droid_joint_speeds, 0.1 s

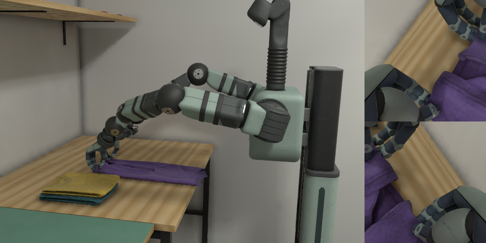R joints 116 -6 10 67 -2 -10 -5, 679 -59 33, 2 10 -99, 97 26 5, 0, tips 13 37 102, 15 50 105, 3 49 105, -11 45 102. L joints 106 9 50 61 30 -7 -38, 681 57 34, 0 -10 -99, -96 26 -3, 1, tips 13 -34 103, 13 -49 105, 4 -47 104, -11 -43 102. Torso joints 595. Base. Camera 109 1371 497, 19 -96 -20, -98 -20 2

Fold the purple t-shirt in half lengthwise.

[0.23, 0.02, 0.03, 0.26, 0.00, 0.08, 0.02, 1.00, 0.000, 0.000, 0.000, 0.000, 0.000, 0.000, 0.000, 0.000, 0.000, 0.000, 0.000, 0.000, 0.20, 0.10, 0.02, 0.30, 0.05, 0.13, 0.06, 1.00, 0.000, 0.000, 0.000, 0.000, 0.000, 0.000, 0.000, 0.000, 0.000, 0.000, 0.000, 0.000, 0.000, 0.000, 0.000, 0.00]
